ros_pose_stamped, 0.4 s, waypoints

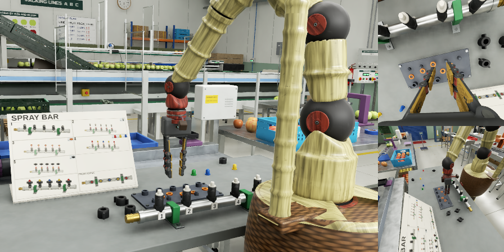R 491 170 959, -1 -1 -100, 19 98 -1, 31. Base. Camera -601 763 1337, 85 -50 -18, -50 -87 4
pose: {position: {x: 0.4909, y: 0.1695, z: 0.9594}, orientation: {x: -0.096, y: -0.995, z: 0.005, w: 0.004}}
gripper: {position: 0.0313}
base: {forward: 0.0000, left: 0.0000, turn_left: 0.000}

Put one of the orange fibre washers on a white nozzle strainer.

pose: {position: {x: 0.5140, y: 0.2051, z: 0.9198}, orientation: {x: -0.109, y: -0.994, z: 0.002, w: 0.002}}
base: {forward: 0.0002, left: 0.0000, turn_left: 0.000}
